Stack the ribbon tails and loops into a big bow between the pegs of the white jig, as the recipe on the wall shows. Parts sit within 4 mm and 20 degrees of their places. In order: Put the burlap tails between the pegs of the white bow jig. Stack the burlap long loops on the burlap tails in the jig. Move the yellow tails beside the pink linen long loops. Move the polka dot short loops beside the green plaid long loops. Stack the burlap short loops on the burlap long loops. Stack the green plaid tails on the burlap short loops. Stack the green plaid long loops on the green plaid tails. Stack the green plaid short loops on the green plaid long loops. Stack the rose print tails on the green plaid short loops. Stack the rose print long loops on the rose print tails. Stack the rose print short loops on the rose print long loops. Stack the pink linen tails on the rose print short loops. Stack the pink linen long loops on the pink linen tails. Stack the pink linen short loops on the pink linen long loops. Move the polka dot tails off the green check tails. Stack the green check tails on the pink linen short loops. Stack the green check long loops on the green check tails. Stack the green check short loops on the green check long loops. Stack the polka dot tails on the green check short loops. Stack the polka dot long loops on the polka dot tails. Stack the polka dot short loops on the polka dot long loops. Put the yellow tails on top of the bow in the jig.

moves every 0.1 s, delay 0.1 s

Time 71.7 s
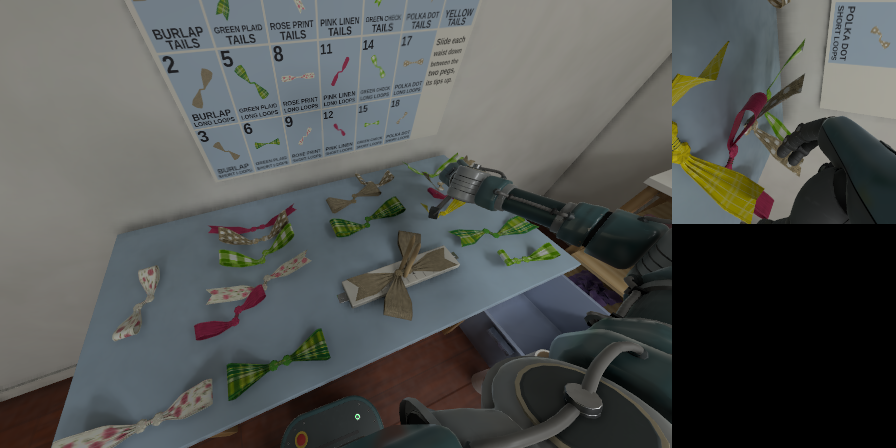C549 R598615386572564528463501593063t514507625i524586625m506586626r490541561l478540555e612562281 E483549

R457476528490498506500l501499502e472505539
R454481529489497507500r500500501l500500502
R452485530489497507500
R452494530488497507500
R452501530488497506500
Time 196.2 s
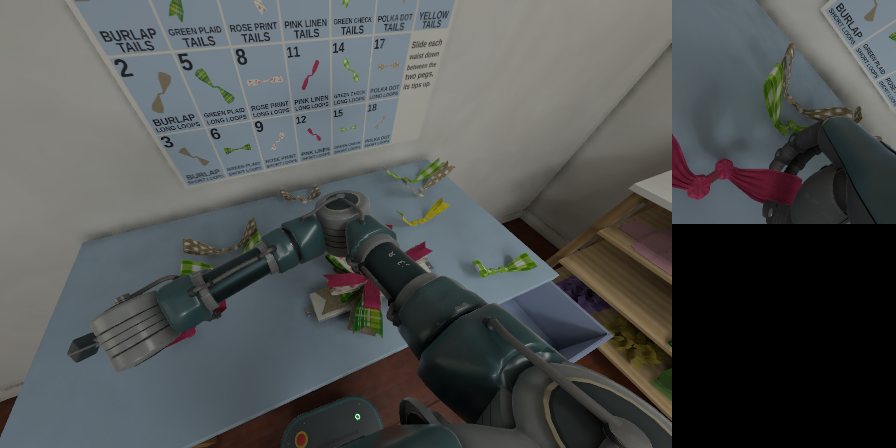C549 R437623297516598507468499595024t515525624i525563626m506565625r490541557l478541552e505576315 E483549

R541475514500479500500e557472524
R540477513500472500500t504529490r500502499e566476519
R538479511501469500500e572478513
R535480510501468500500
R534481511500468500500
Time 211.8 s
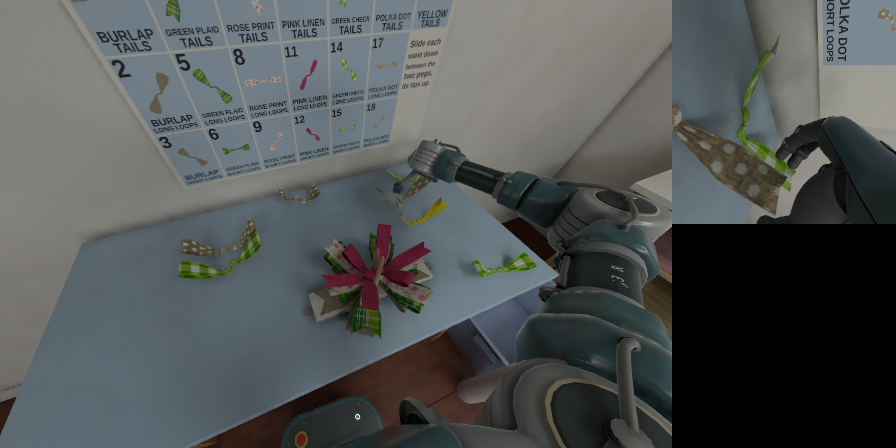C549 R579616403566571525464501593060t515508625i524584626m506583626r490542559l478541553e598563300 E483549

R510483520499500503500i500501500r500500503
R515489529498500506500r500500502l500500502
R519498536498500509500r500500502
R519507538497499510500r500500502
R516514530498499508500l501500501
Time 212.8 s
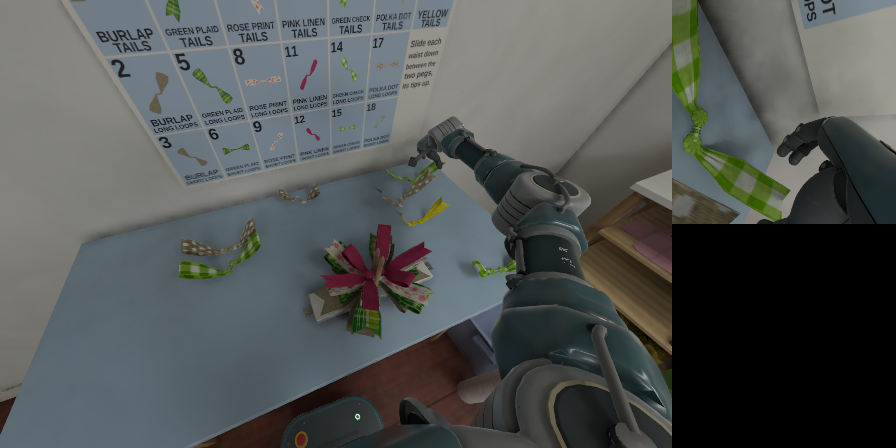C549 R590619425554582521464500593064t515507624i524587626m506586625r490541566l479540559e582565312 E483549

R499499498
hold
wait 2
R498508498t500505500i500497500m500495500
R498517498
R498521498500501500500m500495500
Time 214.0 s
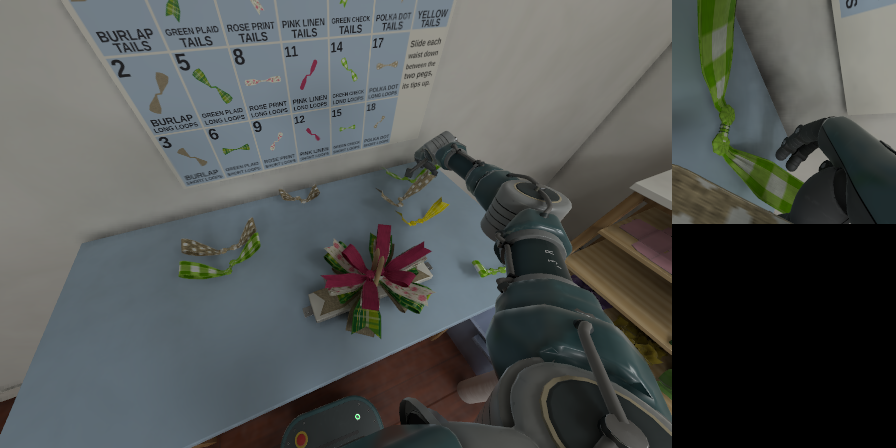C549 R590628425554582521465499594049t515515625i524581626m507577626r490541566l479540559e579570312 E483549

Rt500504500i500494500m500495500
Rt500504500i500494500m500494500
Rt500504500i500493500m500494500
Rt500499500i500493500m500500499
Ri500493499
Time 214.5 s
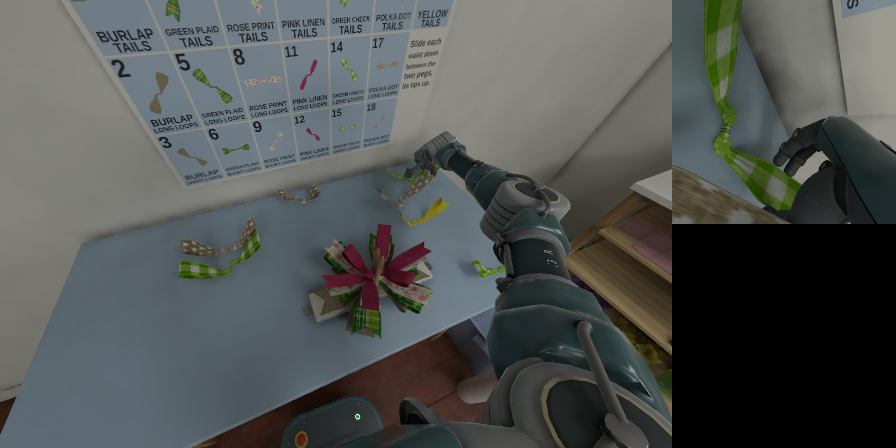C549 R590628425554582521465499594038t515518625i524572626m506570626r490541566l479540559e579570313 E483549

Rt500505499i500497499m500496499
Rt501513498i499497499m500493499r500500499l500500499
Rt501518497i499495499m500492498r500500497l500500497
Rt501518497i499493499m499492498
Ri499492498m499492497r500500497
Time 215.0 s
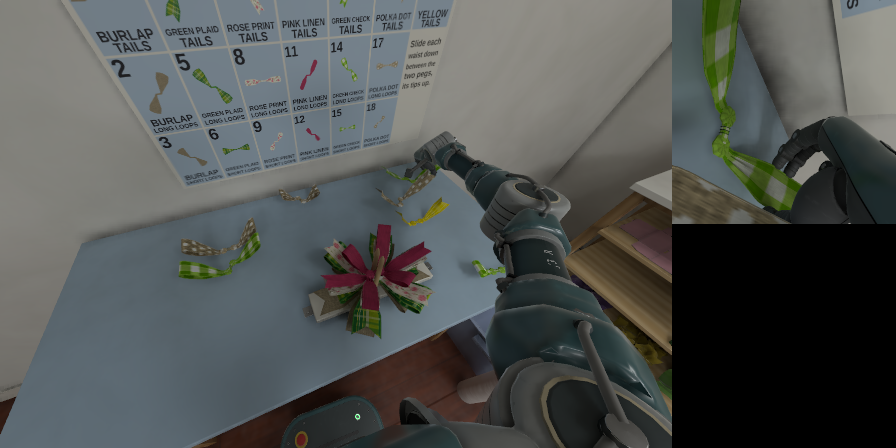C549 R590628425554582521465499594035t515519624i524570626m507569626r490541565l479540558e579570313 E483549

Rt501516497r500500497l501501498
Rm500491497l501501498
Rt501519496i499492498m500490497r500500497l500501498
R499495498t502524494i499489497m500488496l500500498
R499490498t502525494r500501497l500500498
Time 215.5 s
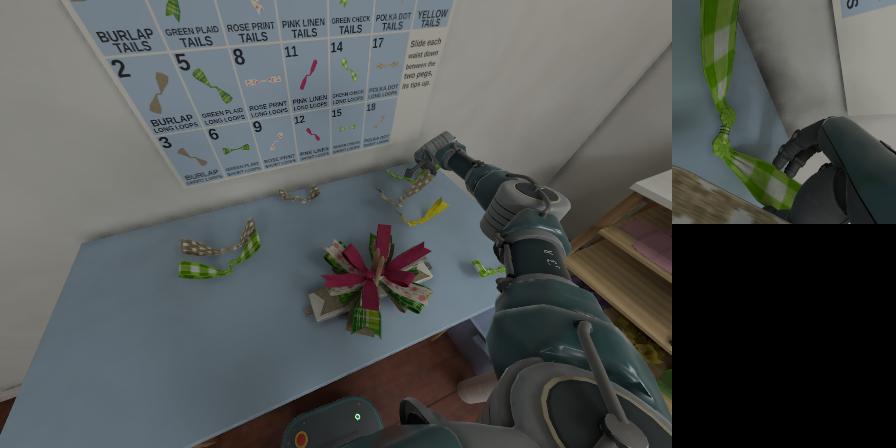C549 R590628425554582521465499594035t515519625i523569626m506569625r490541560l479541554e579570313 E483549

R499483498l500501498
R499478497r500501498e503489500
R499474497l500501499
R499473498r499501499
R499479498
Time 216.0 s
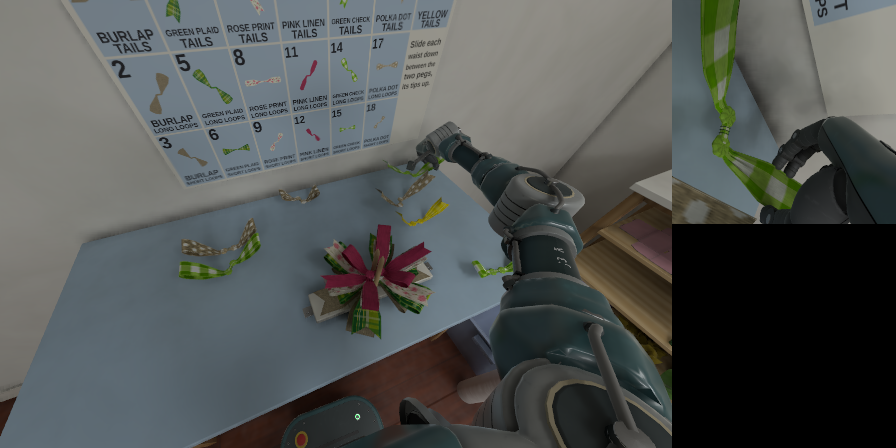C549 R590620425554582521465499594034t515519625i524569625m507569625r490542557l478542552e582566312 E483549

R499485498
R500492498
hold
R499498498
hold
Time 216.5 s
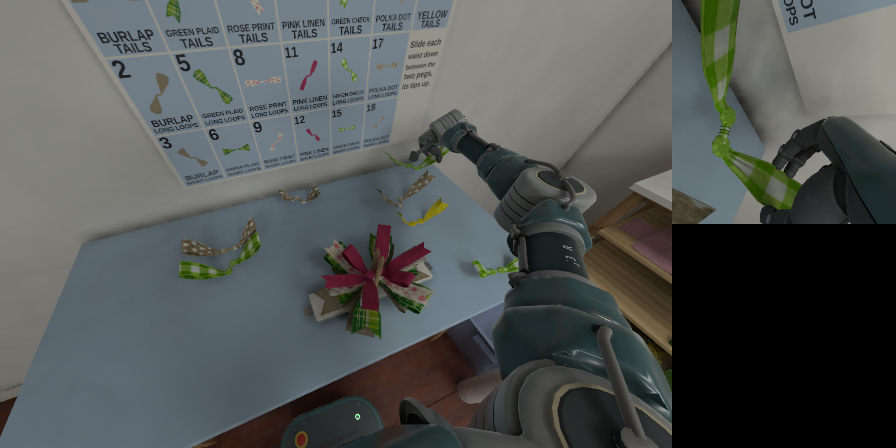C549 R590614425554582521465499594034t515519625i524569625m507569625r490542557l478542551e583563312 E483549

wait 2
B500504500
B499515500
B498531500
R496497496 B496546500
B496555500
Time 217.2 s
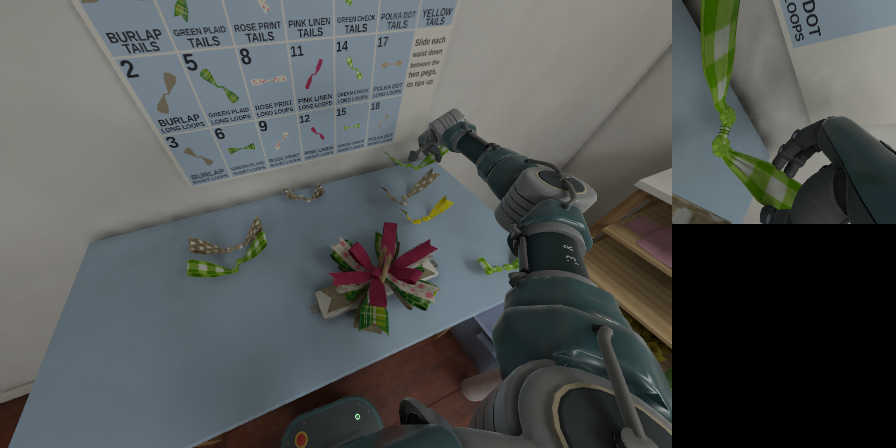C549 R589614425553582520465499594034t515519625i524569625m507569625r490542557l478542551e583563312 E483549

Rm499487495r500501499 B495558500
B496554499
B497544499
B498530500
B499514500
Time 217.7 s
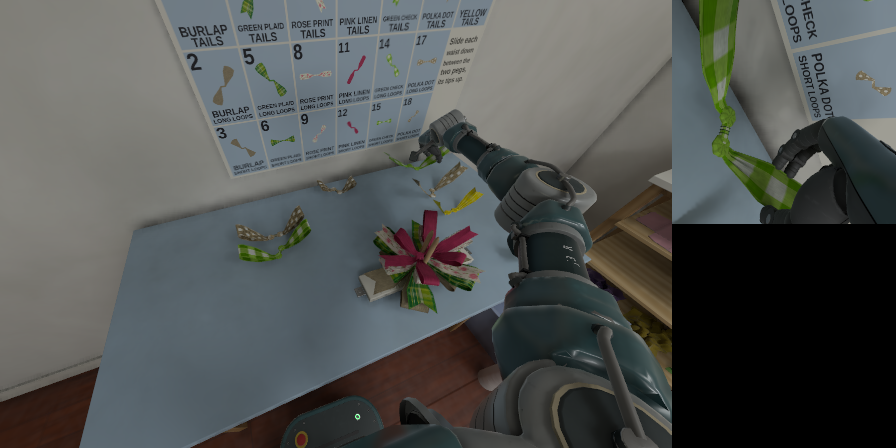C549 R591614425554582521465499594034t515519625i524569625m506568625r490543556l478542551e586563313 E483549

hold
hold
hold
hold
hold
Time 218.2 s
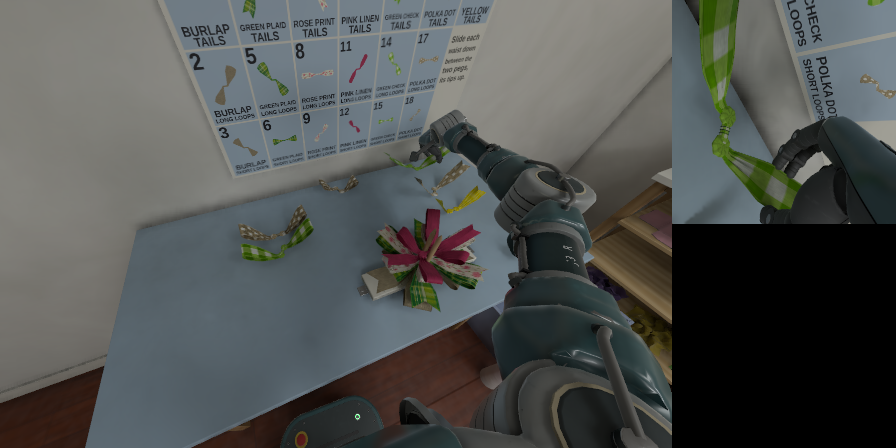C549 R590614425554582520465499594034t515519625i524569625m506568625r490543556l478542551e582563311 E483549

hold
hold
hold
R497493491
R495486483
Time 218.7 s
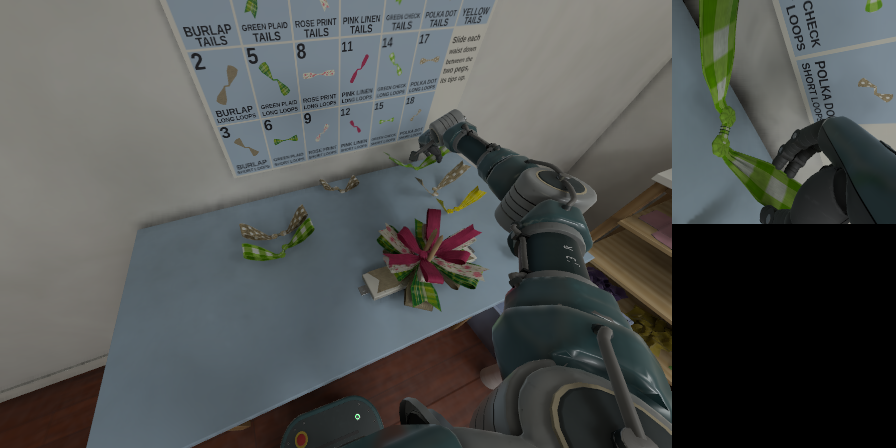C549 R590614425554582520465500594034t515519625i524569625m506568625r490543556l478542551e583563312 E483549

R493477473500497500500
R490472465500493500500
R488467455500485500500
R487464448500478500500
R486465443500474500500
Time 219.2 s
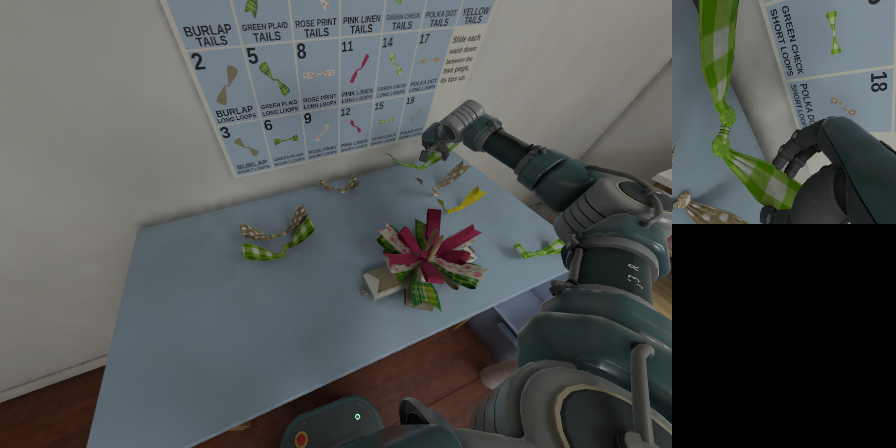C549 R585601408550582529451500587034t515519625i524569625m506568625r490543556l478542551e599559299 E483549

R485467441499473500500
R484470440499472500500
R484472440499472501500
R484475439500472501500
R484479438500472500500
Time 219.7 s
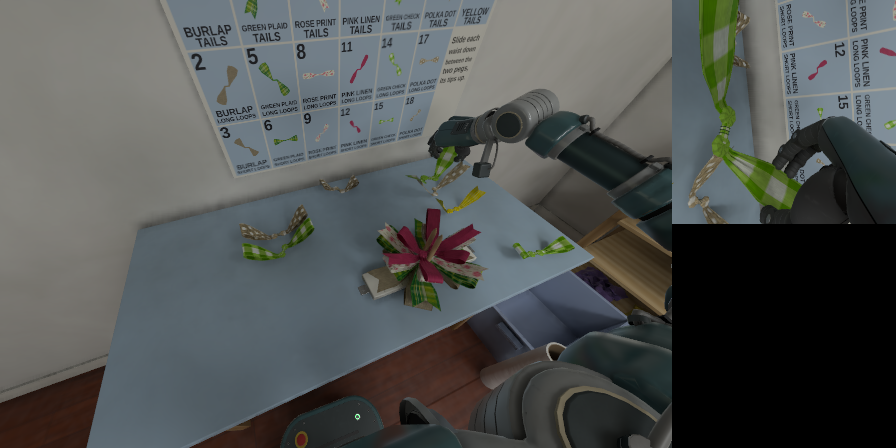C549 R577587382533582547419500559034t515519625i524569625m506568625r490543556l478542551e616553274 E483549

R484486437500473500500
R484495438499475500500e511499457
R485502447499482501500
R487507458499490501500
R491508471499496501500
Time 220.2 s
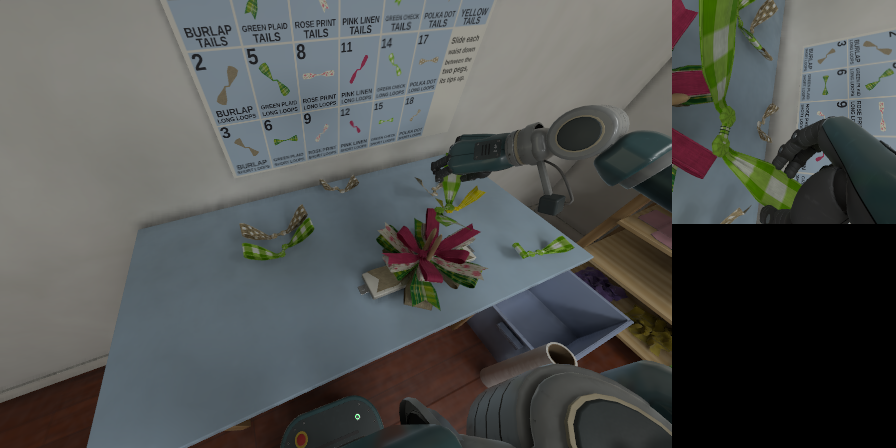C549 R567581350509582557402499518034t515519625i524569625m506568625r490543556l478542551e622551252 E483549

R494506481499498500500
R496502491500499500500
hold
R499500499
hold
hold
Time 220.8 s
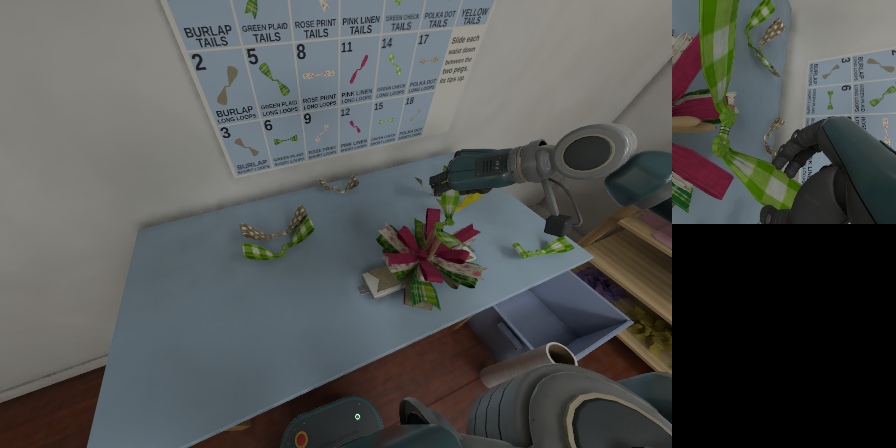C549 R565584343507582556401498515034t515519625i524569625m506568625r490543556l478542551e623550244 E483549

R497500499
R495501498499499500500
R495504498
R496506498
R498511499
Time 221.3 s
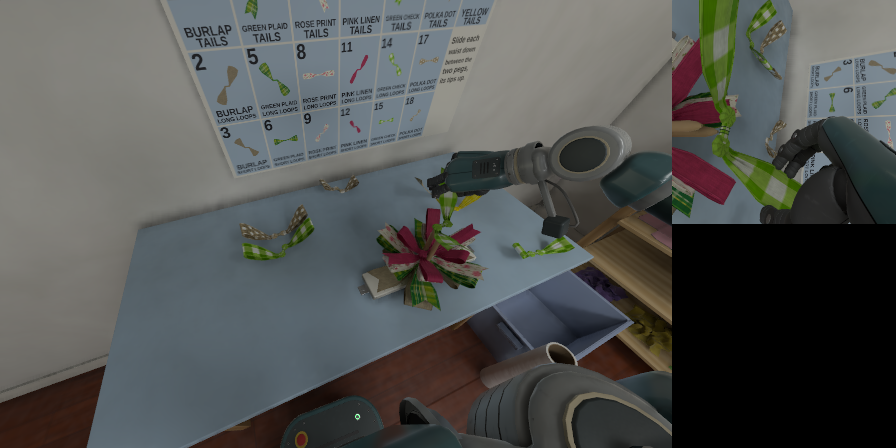C549 R564585343507583556401498514034t515519625i524569625m506568625r490543556l478542551e623550245 E483549

R499516499
R499521499
R499525498
R499529499
R499531499
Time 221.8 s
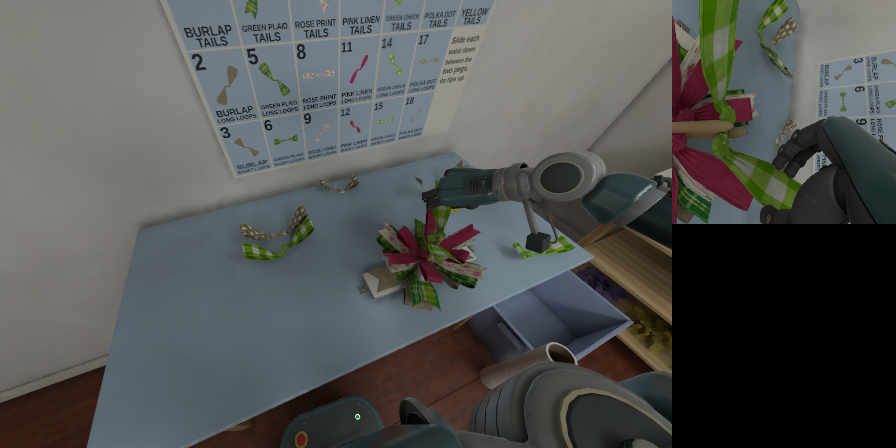C549 R564595343507583556401498514034t515519625i524569625m506568625r490543556l478542551e623550244 E483549

R499527499
R499520499
R498512499
R498507499
hold
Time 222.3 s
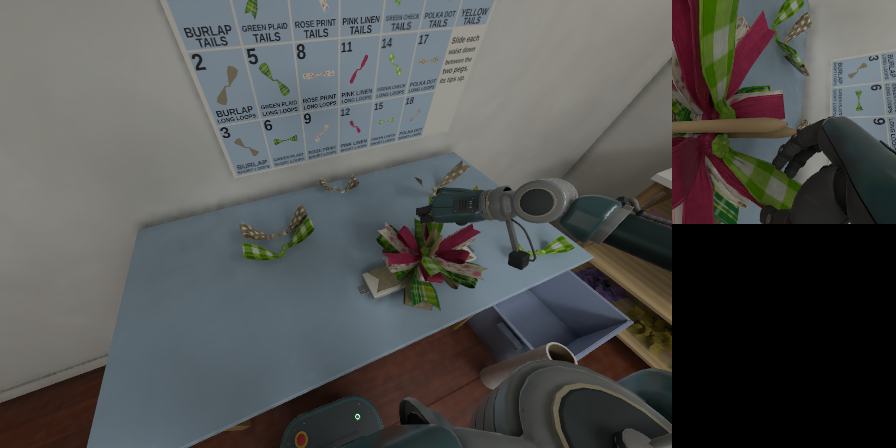C549 R564607342507583556401499514034t515519625i524569625m506568625r490543556l478542551e623549245 E483549

R499500499
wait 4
R499500500
hold
hold
Rt501525494i499490498m500486494
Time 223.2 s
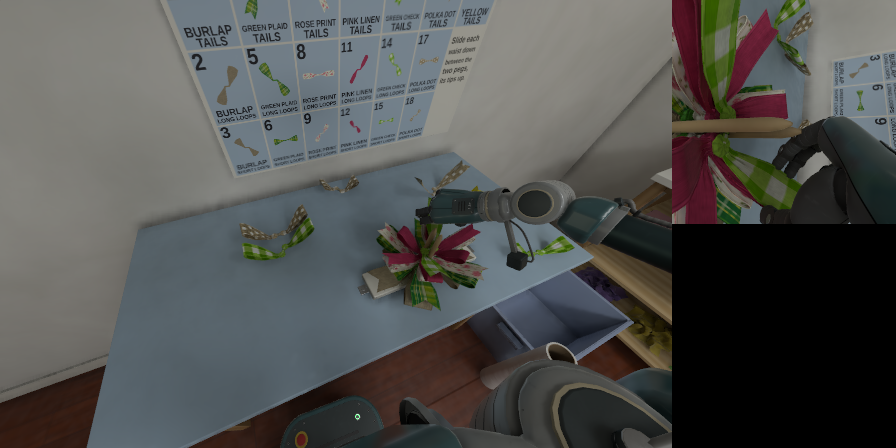C549 R564607343507583556401499514034t515519625i524569625m506568625r490543556l478542551e623549246 E483549

hold
Rt501519496i499493498m499490496
Rt500507499i500498499m499497499
R499500499t500499500i500501500m499501500
Rt500499500i500501500m500501500
Rt500498500i500502500m500502500
R499499499t500498500i500502500m500502500
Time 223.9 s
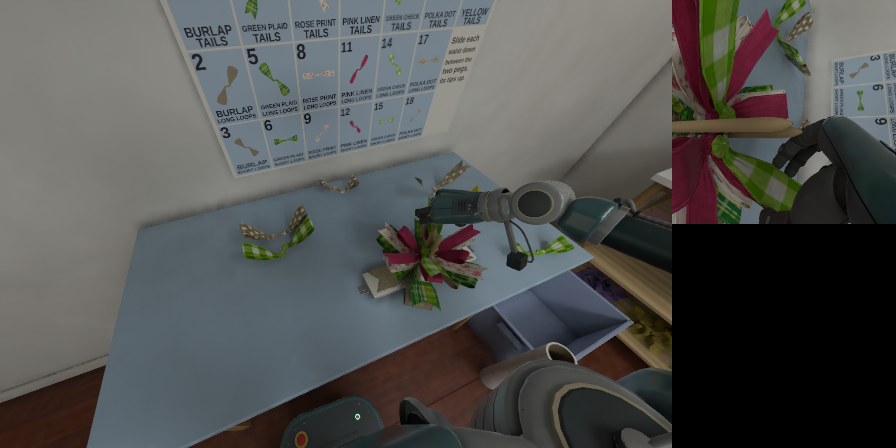C549 R564607343507583556401499514038t515517625i524570625m506570625r490543556l478542551e623549246 E483549

R499497499t500495500i500507500m500507500r500499501l500499501
R498493499t500491500i500512500m500512500r500500503l500500503e501504497
R496489499t500489500i500514500m500515500r500499504l501498505
R486486498t500494500m500510500r500498507l500499503
R473486497500499500500l501497504
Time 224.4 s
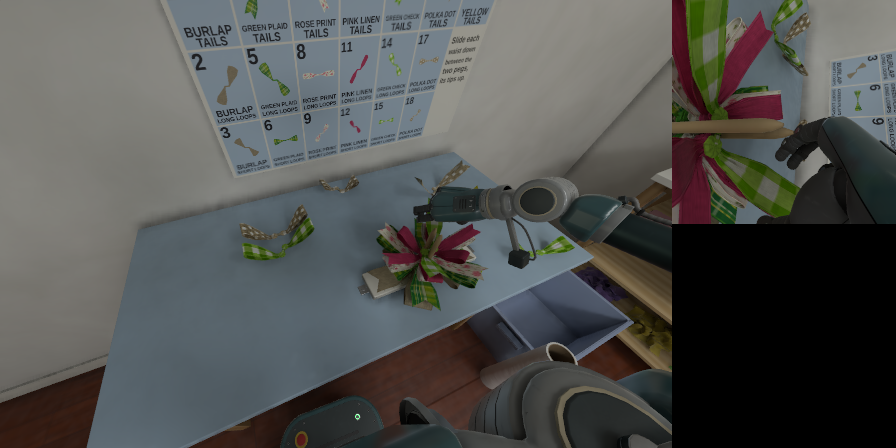C549 R563605343507583556401498515059t515508625i524583626m506583625r490542559l478541554e623550245 E483549

R459488496500494500500r500499505
R450492495499488500500r500500502l501499503
R446497494499480501500r500500501
R446501494499473501500r500500501
R449504495499469501500
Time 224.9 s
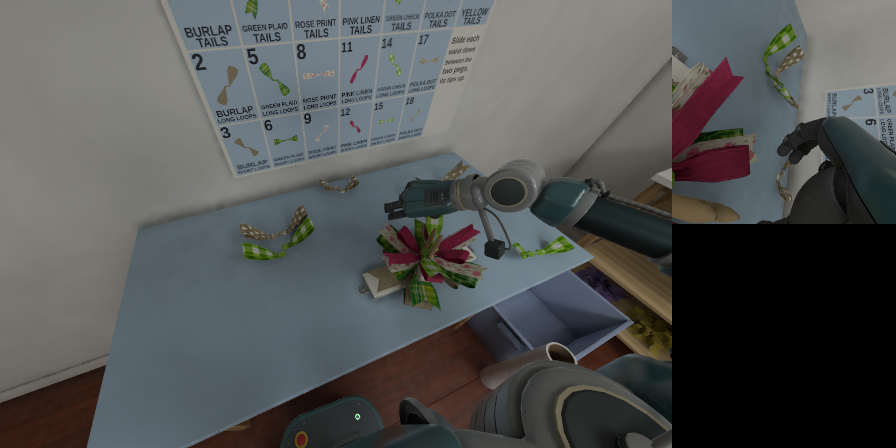C549 R543600341497583555400498498066t515506625i524587625m506587625r490540565l479538559e622551258 E483549

R451506496498468501500
R452508496498468500500
R452509496498468500500
R453511496498468500500e468507552
R453512496498468500500e462508551
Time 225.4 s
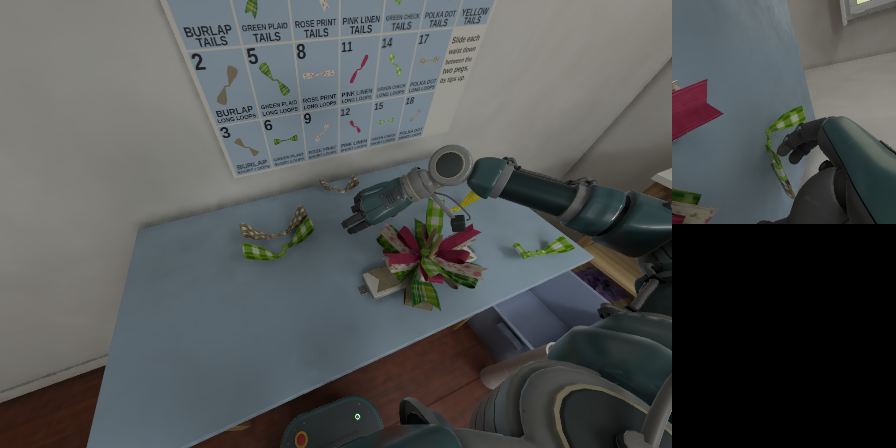C549 R516604339468585542417496444066t515506625i524587625m506587625r490540566l479539559e611556284 E483549

R453511497499468499500
R452512496499468499500
R452511497499468499500
R451510497499469499500e437510540
R451509497499469499500e430506536
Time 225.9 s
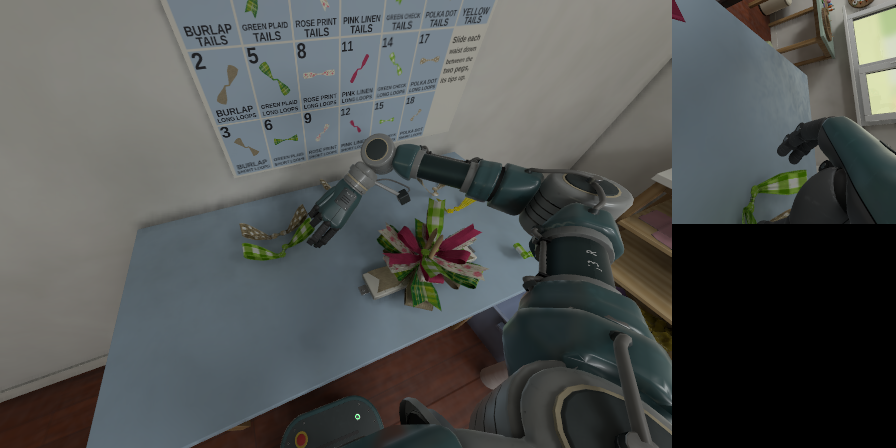C549 R491610337451586514462494408066t515506625i524587625m506587625r490540566l479539559e587562310 E483549

R449508496499469498500e423506530
R445507496500470498500e417505523
R441505495500474499500e415504514
R447503494501483499500e429501506
R458503494501491499500e447500500
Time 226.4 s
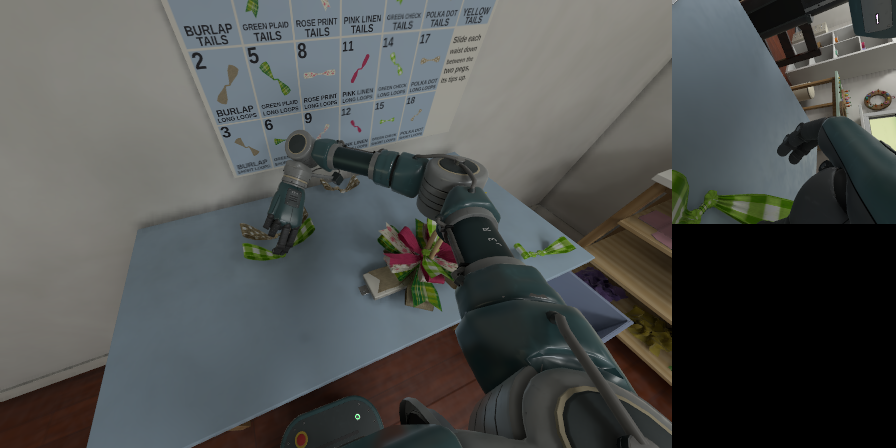C549 R464615335453587485515492402066t515506625i524587625m506587625r490540566l479539559e547565324 E483549

R473505496
R484506498
R493505499
hold
hold
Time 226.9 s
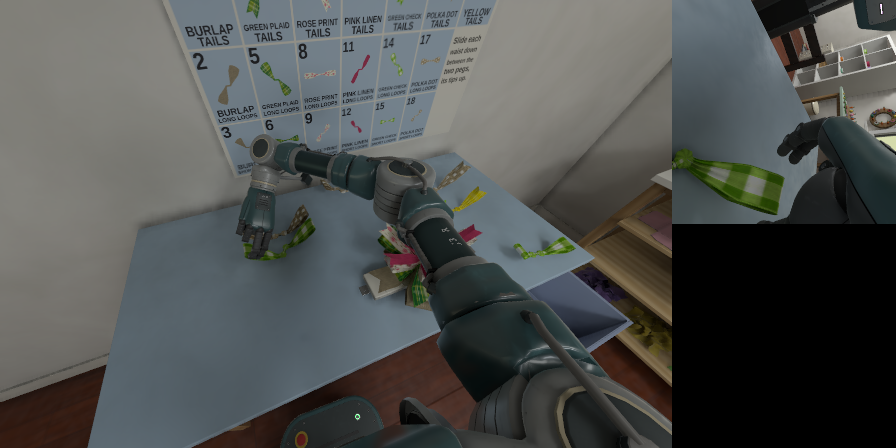C549 R451617334455587482523492403066t515506625i524587625m506587625r490540566l479539559e530566324 E483549

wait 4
R500500498
hold
hold
hold
R500509498t500504500i500495500m500495500
R500518498500499500500
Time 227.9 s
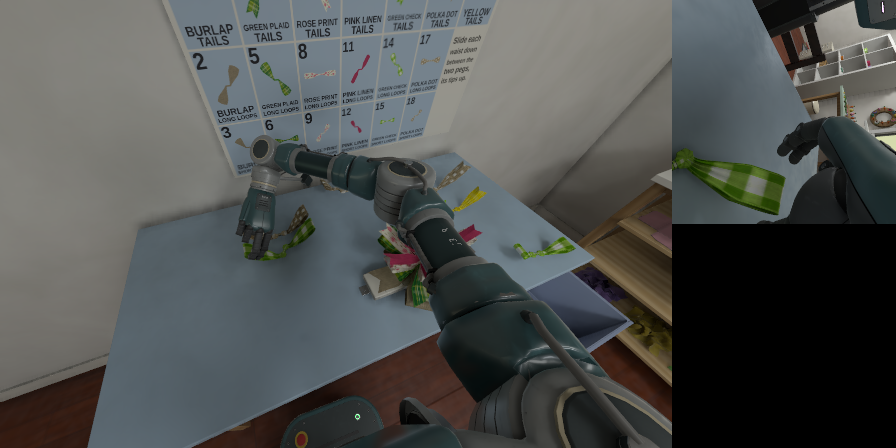C549 R451618334454587483523493403066t515506625i524587625m506587625r490540566l479539559e531566324 E483549

R499521498i500495500m500495500
R499517499t500503500i500495500m500495500
R500512499t500503500i500495500m500495500
R500506499t500503500i500495500m500495500
Rt500504500i500495500m500495500
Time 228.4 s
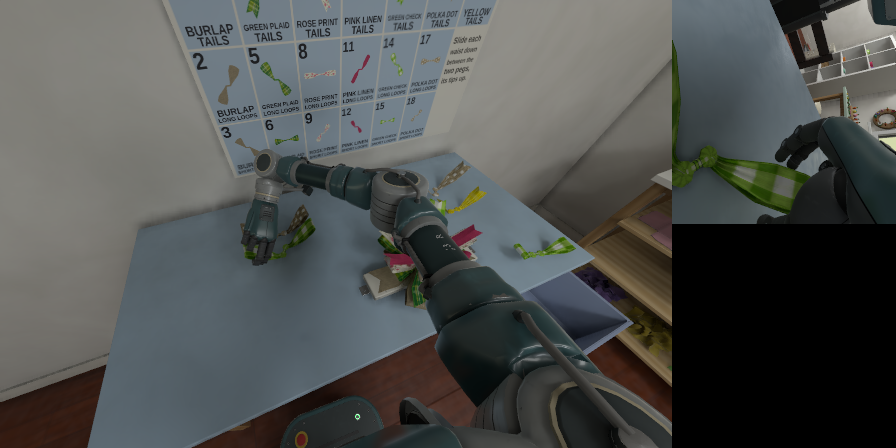C549 R451627334455587482524493403052t515511625i524578626m506579625r490540566l479539559e529571323 E483549

Rt500504500i500495500m500495500
Rt500504500i500494500m500495500
Rt500505500i500494500m500495500
Rt500505500i500494500m500495500
Rt500505500i500494500m500495500
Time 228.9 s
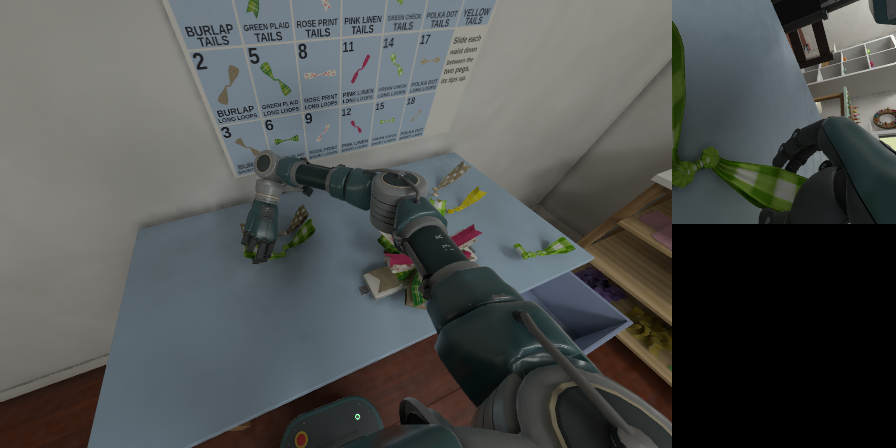C549 R451627334455587482524493403038t515517625i524570626m506571625r490540566l479539559e529571323 E483549

Rt500506499i499497499m500498499
Rt501517497i499493498m500494498r500500498l500501499
Rt502528492i498489496m500489495r500500497l501500497
Rt503530492i498486496m500487495r500500497l501500497
Rt503530492i498484496m499485495r500500497l501501497
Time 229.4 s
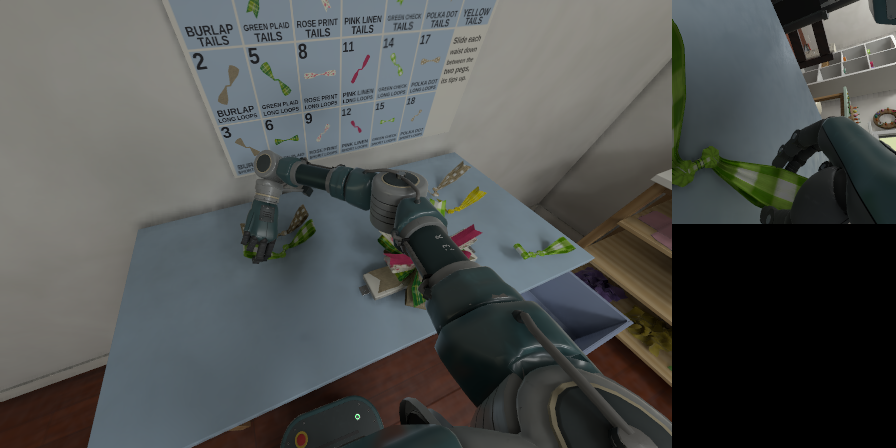C549 R451627334455587482524493403034t515520624i524568625m507570625r490540564l479539557e529571323 E483549

Rr500500497l501501497
Rr500500497
Rt502530491r500500497l500500498
hold
R500494499r500501497l500501498
R501488499e503492501
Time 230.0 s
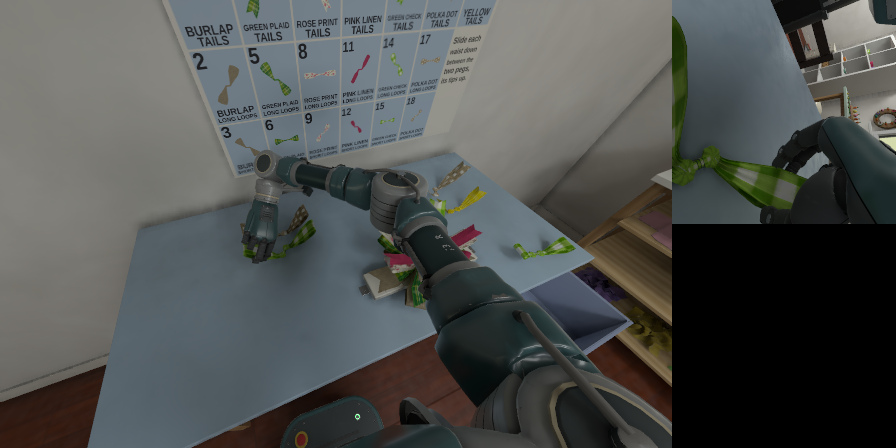C549 R451627334455587482524493403034t515519624i523568626m506569625r490540559l479540553e529571323 E483549

R509482498e510488504
R519478498500501500500
R531475498500503500500r499501499l500501499
R541474498500507500500
R551473497500514500500e568487495
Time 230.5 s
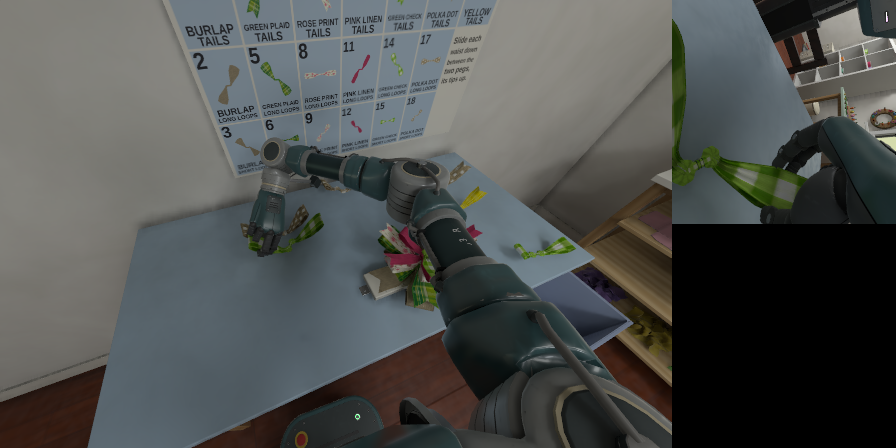C549 R459617333454587483522493403034t515519624i523568626m506569625r490541557l479541551e540566324 E483549

R557472496500520500500r500502499e578485487
R559472496500523500500e579488478
R559473495499525500500e574489471
R559474496499525500500e571488463
R559474496500525500500e565489457
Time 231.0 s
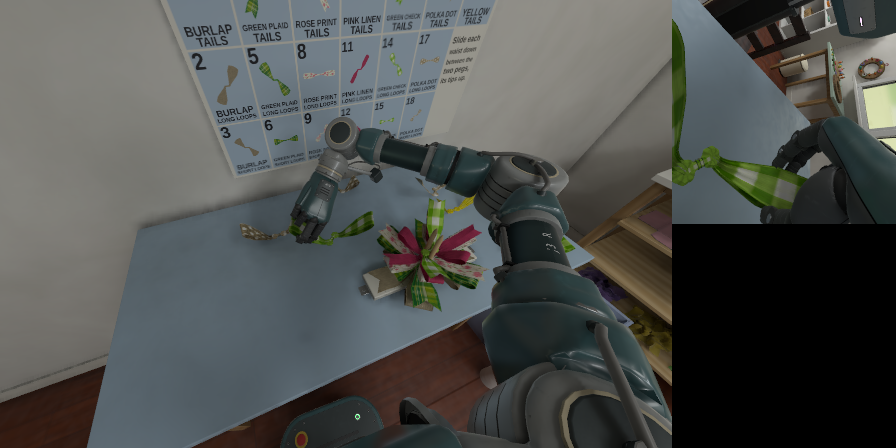C549 R487603332451587500487493401034t515519624i523568626m506569625r490543556l478542551e578559315 E483549

R559474496500525500500e559489452
R559475496500525499500e554489447
R559475496500523499500
R557475496500521500500
R549479497499515500500
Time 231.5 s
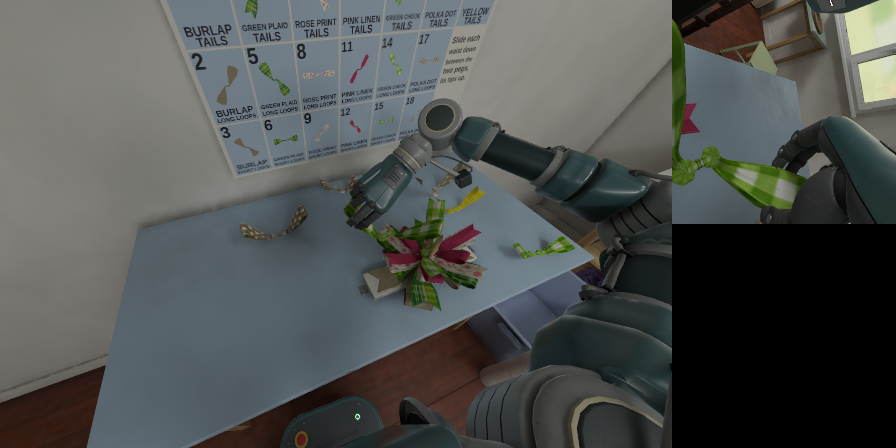C549 R518590332456587522445493417034t515519624i523568626m506569625r490543556l478542551e608553289 E483549

R538483498499508500500
R526488500500503499500
R517493500
R508496499
R502498498500500500500
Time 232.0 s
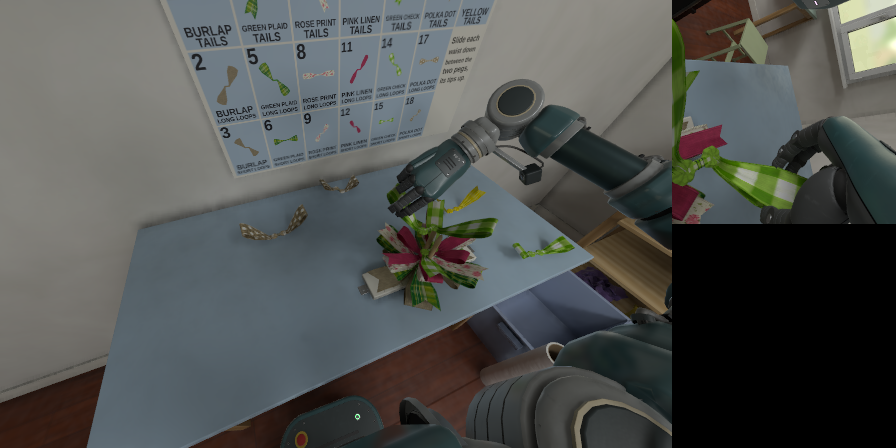C549 R537582331460587528433493426034t515519624i523568626m506569625r490543556l478542551e616552275 E483549

hold
hold
R503500500
R508501502499500500500
R512501504
